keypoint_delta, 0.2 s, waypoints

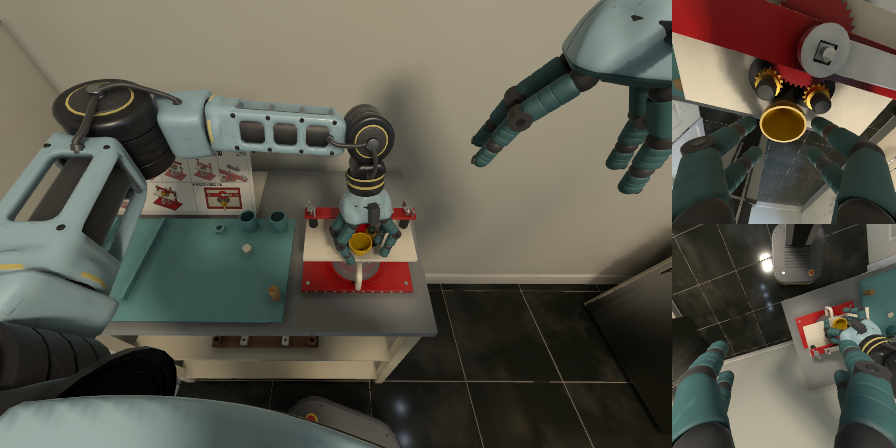R 219 166 221, 0 100 0, -95 0 30, 112, tips 19 -66 131, 19 66 131, -19 66 131, -19 -66 131. L 54 425 280, 5 97 -24, 97 1 25, 56, tips 19 36 131, 19 -36 131, -19 -33 130, -19 33 130. Base. Camera 586, 0 78 63, 100 0 0

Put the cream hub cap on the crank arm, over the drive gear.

R500500500500500500500500500i500500500m500500500 L499460500498500499506500501t500500500i500501500m500497501r500502501 B500500500
